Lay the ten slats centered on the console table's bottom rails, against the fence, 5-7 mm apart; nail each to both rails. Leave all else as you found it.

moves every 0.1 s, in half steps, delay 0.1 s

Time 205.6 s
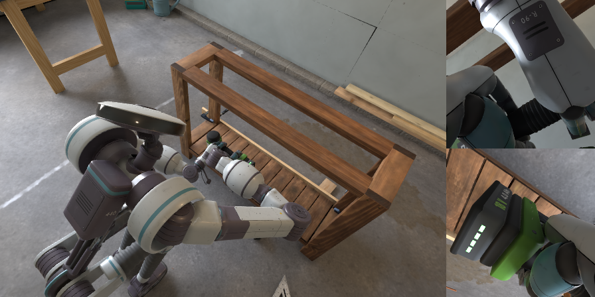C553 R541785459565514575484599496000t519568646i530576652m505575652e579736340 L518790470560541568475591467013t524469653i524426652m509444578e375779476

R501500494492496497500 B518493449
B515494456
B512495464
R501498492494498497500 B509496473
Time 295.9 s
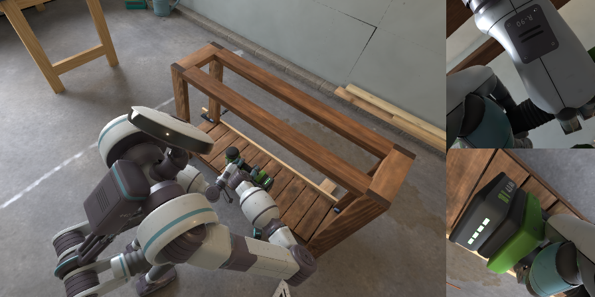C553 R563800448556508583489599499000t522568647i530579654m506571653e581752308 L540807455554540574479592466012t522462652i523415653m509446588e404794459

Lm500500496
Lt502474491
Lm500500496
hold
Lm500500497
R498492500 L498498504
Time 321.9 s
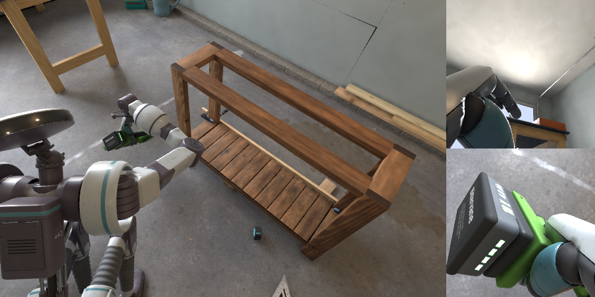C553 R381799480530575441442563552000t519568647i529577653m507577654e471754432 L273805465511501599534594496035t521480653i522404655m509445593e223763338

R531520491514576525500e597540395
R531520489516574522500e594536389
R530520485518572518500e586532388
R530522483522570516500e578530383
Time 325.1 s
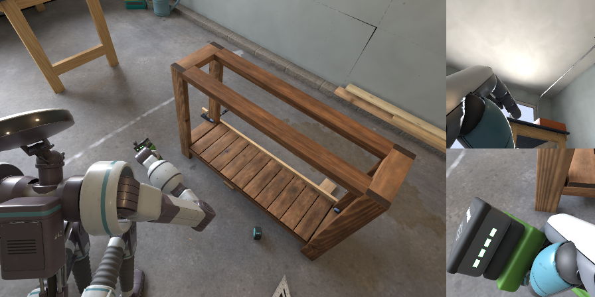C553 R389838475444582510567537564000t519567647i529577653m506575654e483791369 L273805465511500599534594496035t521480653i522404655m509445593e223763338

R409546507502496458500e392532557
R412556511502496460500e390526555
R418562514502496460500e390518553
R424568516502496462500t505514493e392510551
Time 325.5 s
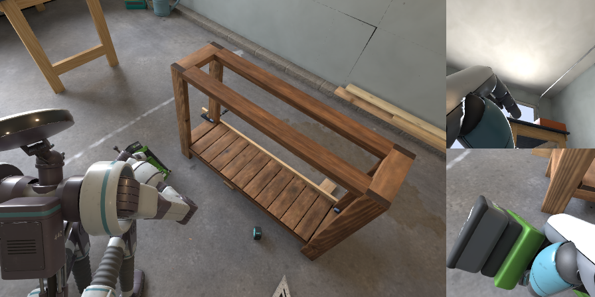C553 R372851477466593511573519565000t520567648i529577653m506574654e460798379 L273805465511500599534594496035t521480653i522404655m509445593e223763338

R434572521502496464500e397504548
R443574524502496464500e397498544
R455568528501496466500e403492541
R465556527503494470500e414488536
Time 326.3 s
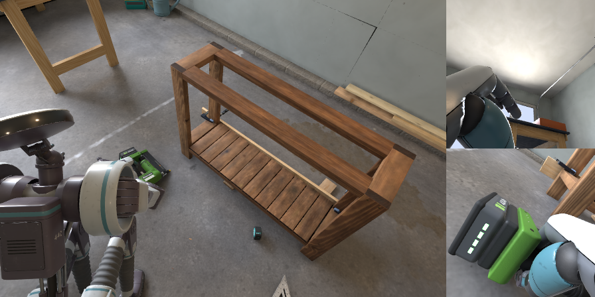C553 R355883487507599512574486566000t522564649i529577653m506570652e418797396 L273805465511500599534594496035t521480653i522404655m509445593e223763338

R499500512499494488500e485490511
R500494504e502494504
Re512500499
hold
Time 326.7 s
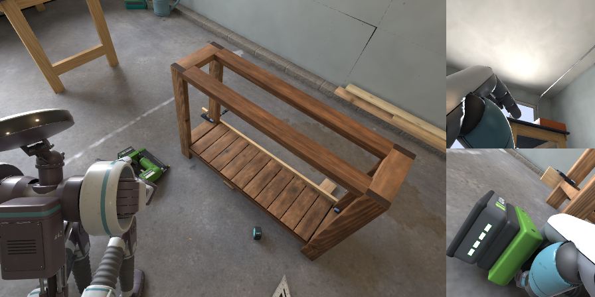C553 R354886490516598513571480567000t522564649i529577653m506570652e411795399 L273805465511500599534594496035t521480653i522404655m509445593e223763338

hold
R502498500497498506500t501509496i500492498m500498499
Rt499500500i500499500m500499500
Rt500499500i500501500m500501500
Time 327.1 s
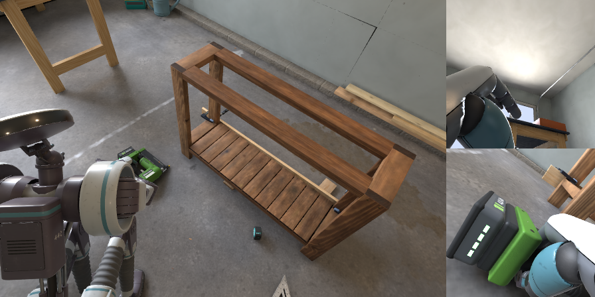C553 R354887490513598513571482568000t522563649i530577653m506570652e412795399 L273805464511500599534594496035t521480653i522404655m509445593e223763338

hold
R500492498498500502500t500502499i500501500m500502500
Rt500503498i500501500m500502500
Rt500499498i500505500m500505500
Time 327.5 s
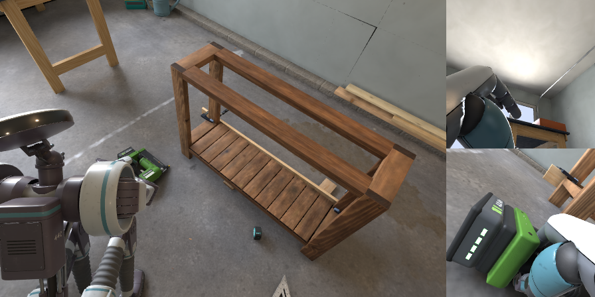C553 R354886490513598512571483568000t522557651i529578654m506572652e413795399 L273805464511500599534594496035t521480653i522404655m509445593e223763338

Rt500486500i500512500m500510501
Rt500475501i500514501m500513502
Rt500470501i500513501m500514502
Rt500474499i500511501m500513501
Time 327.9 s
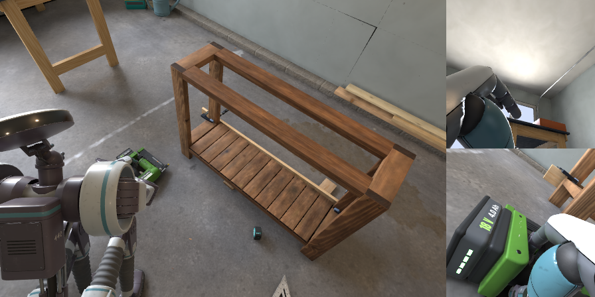C553 R353886490513598512571483568034t522533652i530591654m506584654e413795399 L273805464511500599534594496035t521480653i522404655m509445593e223763338

R502502498t500480499i500511500m500512500
Rt500492501i500511500m500513500
Rt500500502m500516501
Rt500504502i500503500m499517501
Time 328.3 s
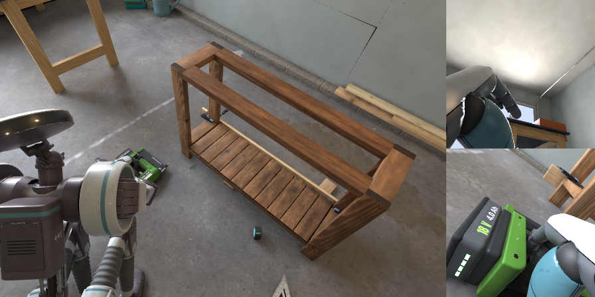C553 R353886490512599512571483568066t522513652i530605655m506593653e413795399 L273805464511500599534594496035t521480653i522404655m509445593e223763338

Rm499516501
Ri500498500m499515500
Rm499513500
Ri500497500m499512500
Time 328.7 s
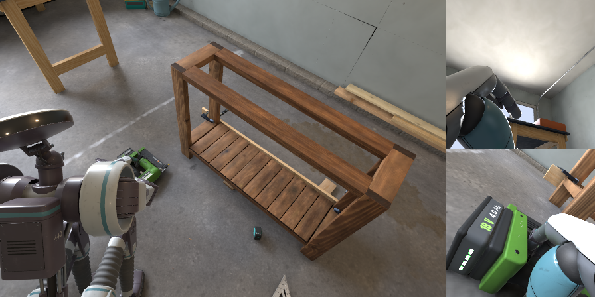C553 R353886490512599512571483568067t521517654i530606655m506602654e413795399 L273805464511500599534594496035t521480653i522404655m509445593e223763338

Ri500497500
Ri500497500
Ri500497500m499506501
Ri500497500
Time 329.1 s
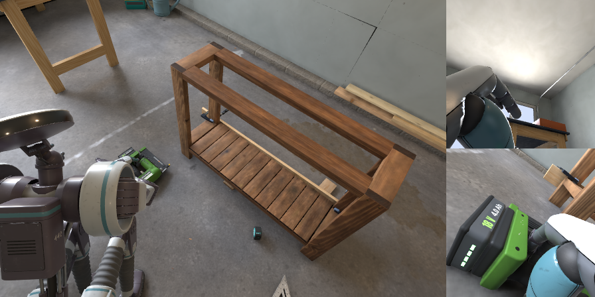C553 R353886490512599512571483568068t521517654i530602655m506607654e413795399 L273805464511500599534594496035t521480653i522404655m509445593e223763338

Ri500497500m499503501
Rm500501500
hold
Rm500499500
Rm500499500
Rm500498500
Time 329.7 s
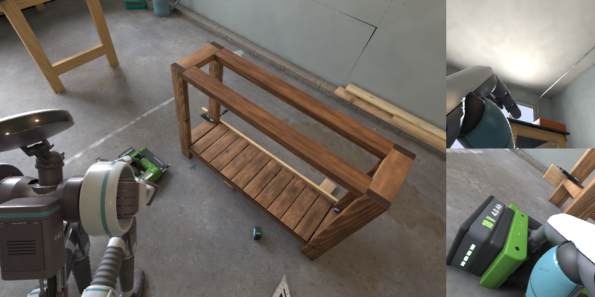C553 R354886490512599512571483568066t522517654i529599655m506606655e413795399 L273805464511500599534594496035t521480653i522404655m509445593e223763338

hold
R500490498m500498500
R500470500m500498500
R504456498m500497500
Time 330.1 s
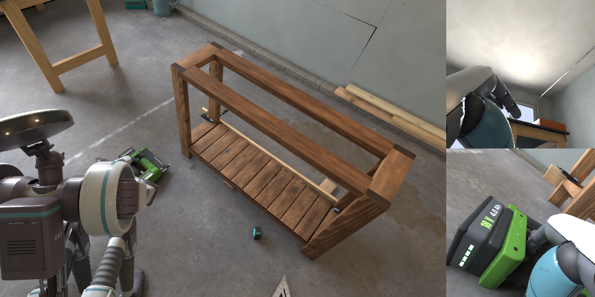C553 R354884490512599512571483568065t521517654i529599655m506604655e414795399 L273805464511500599534594496035t521480653i522404655m509445593e223763338

R509454493m500497500
R516452483m500497500e541502496
R527444475m500497500e555504491
R537436468e568506487
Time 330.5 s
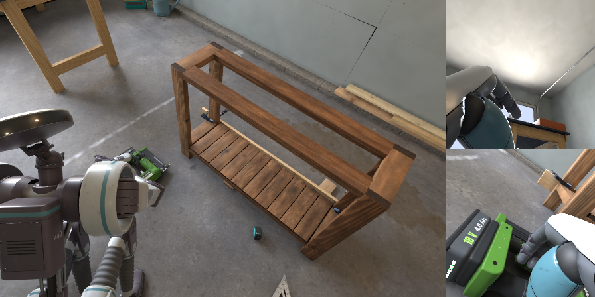C553 R356873488512599512571483568063t522517654i530599655m506601655e421796398 L273805464511500599534594496035t521480653i522404655m509445593e223763338

R544434462
R548432459
R551432455
R553430457e568498483
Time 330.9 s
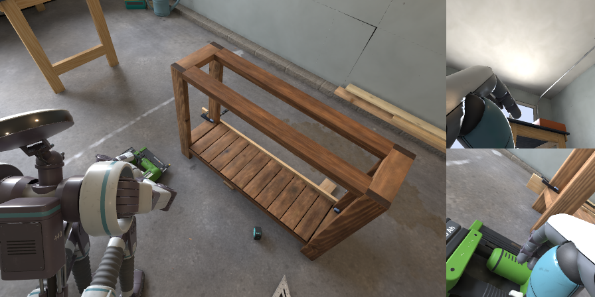C553 R366858479512599512571483568062t522517654i530599655m506599655e436798394 L273805464511500599534594496035t521480653i522404655m509445593e223763338

R551432457e566494487
R540448466e547494489
R518476484
R504496496
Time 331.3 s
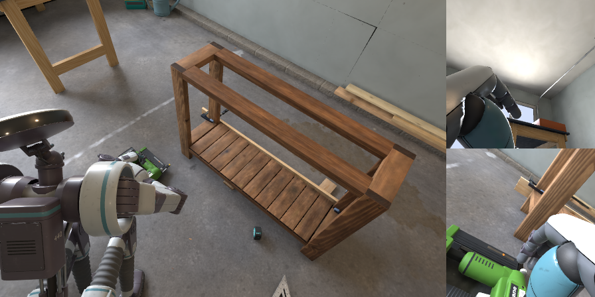C553 R376846471512599512571483568062t521517654i530599655m506599655e450797390 L273805464511500599534594496035t521480653i522404655m509445593e223763338

hold
R500500500
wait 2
R500502500
R500504500
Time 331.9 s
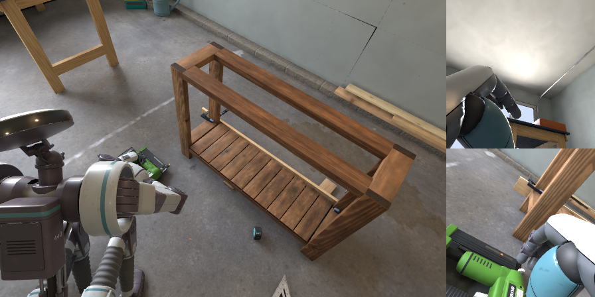C553 R376846471512599512571483568062t522517654i530599655m506599655e450797390 L273805464511500599534594496035t521480653i522404655m509445593e223763338

hold
hold
hold
hold
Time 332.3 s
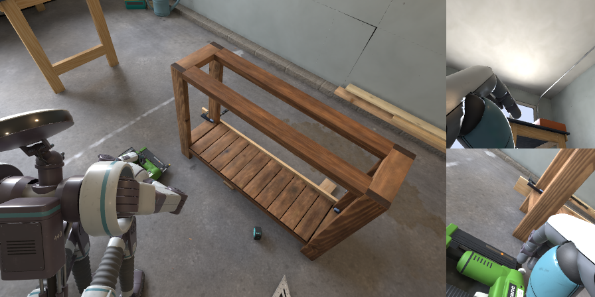C553 R376846471512599512571483568062t522517654i530599655m506599655e450797390 L273805464511500599534594496035t521480653i522404655m509445593e223763338

hold
hold
hold
hold
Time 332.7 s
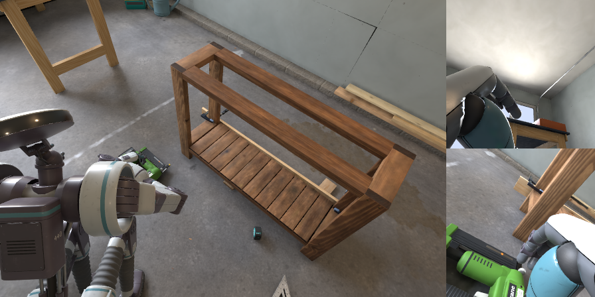C553 R376846471512599512571483568062t522517654i530599655m506599655e450797390 L273805464511500599534594496035t521480653i522404655m509445593e223763338

hold
hold
hold
hold
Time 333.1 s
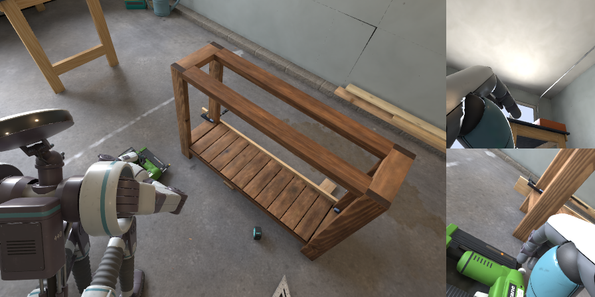C553 R376846471512599512571483568062t522517654i530599655m506599655e450797390 L273805464511500599534594496035t521480653i522404655m509445593e223763338

done
